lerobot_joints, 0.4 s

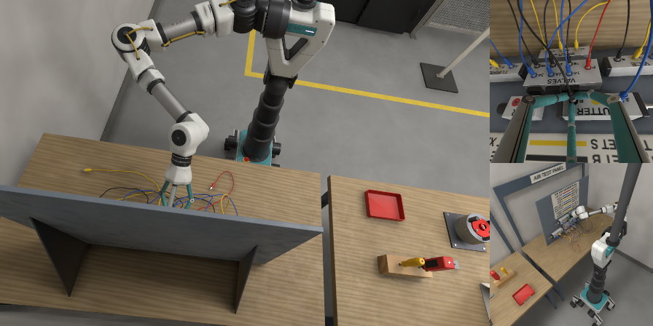R joints 75 65 -92 115 36 -60 12, 692 -335 1054, 68 -7 -73, 45 83 33, 14, tips 0 -11 199, 12 6 198, -13 8 200. Torso joints 466. Base. Camera 907 -191 1964, -45 7 -89, -10 99 13
{"j1.pos": 75.3, "j2.pos": 64.5, "j3.pos": -92.2, "j4.pos": 114.5, "j5.pos": 35.7, "j6.pos": -59.9, "j7.pos": 11.9, "grip.pos": 8, "thumb_x.pos": 0.0, "thumb_y.pos": -11.0, "thumb_z.pos": 199.5, "index_x.pos": 11.7, "index_y.pos": 6.1, "index_z.pos": 198.0, "middle_x.pos": -13.0, "middle_y.pos": 8.0, "middle_z.pos": 200.0, "t1.pos": 465.6, "forward.pos": 0.0, "left.pos": 0.0, "turn_left.pos": 0.0}

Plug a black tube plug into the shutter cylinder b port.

{"j1.pos": 62.6, "j2.pos": 68.0, "j3.pos": -91.6, "j4.pos": 114.7, "j5.pos": 0.7, "j6.pos": -50.5, "j7.pos": 31.6, "grip.pos": 1, "thumb_x.pos": 0.0, "thumb_y.pos": -1.7, "thumb_z.pos": 196.6, "index_x.pos": 2.1, "index_y.pos": -3.2, "index_z.pos": 193.8, "middle_x.pos": -12.0, "middle_y.pos": 6.6, "middle_z.pos": 198.6, "t1.pos": 466.1, "forward.pos": 0.1, "left.pos": 0.0, "turn_left.pos": 0.0}
